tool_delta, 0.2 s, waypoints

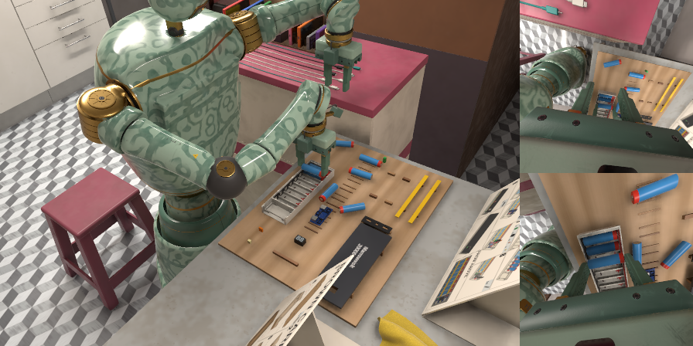R 77 786 906, 0 100 0, 78 0 -62, 64. L 156 632 1059, 0 100 0, 77 0 -63, 44. Base. Camera 851, -5 66 75, 100 8 0

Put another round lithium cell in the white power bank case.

R492496513500500500489 L499500500500500500500 B500500500
